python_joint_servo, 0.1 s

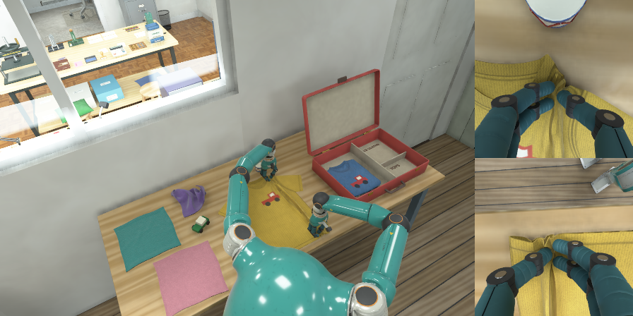R joints 116 30 -86 95 -89 78 119, 443 60 19, 2 1 -100, -87 49 -1, 0, tips 0 -11 147, 12 7 147, -12 6 148. L joints 103 61 -88 41 -76 79 -27, 651 432 19, 1 1 -100, 87 -49 0, 2, tips 0 12 146, 12 -7 147, -12 -7 148. Torso joints 396. Base. Camera -453 -215 1334, 59 45 -67, 54 -83 -9
right.servo_j([2.020, 0.520, -1.507, 1.651, -1.549, 1.360, 2.076])
right.gripper.move(0.000)
right.move_thumb(0.000, -0.011, 0.147)
right.move_index(0.012, 0.007, 0.147)
right.move_middle(-0.012, 0.006, 0.148)
left.servo_j([1.804, 1.061, -1.540, 0.716, -1.320, 1.386, -0.475])
left.gripper.move(0.002)
left.move_thumb(0.000, 0.012, 0.146)
left.move_index(0.012, -0.007, 0.147)
left.move_middle(-0.012, -0.007, 0.148)
torso.move(0.396)
base.move(0.000, 0.000, 0.000)

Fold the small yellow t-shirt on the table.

right.servo_j([2.018, 0.519, -1.510, 1.644, -1.550, 1.361, 2.071])
right.move_thumb(0.000, 0.019, 0.129)
right.move_index(0.012, -0.014, 0.135)
right.move_middle(-0.012, -0.017, 0.135)
left.servo_j([1.799, 1.056, -1.541, 0.709, -1.319, 1.383, -0.478])
left.gripper.move(0.000)
left.move_thumb(0.000, -0.006, 0.137)
left.move_index(0.012, 0.008, 0.140)
left.move_middle(-0.012, 0.006, 0.141)
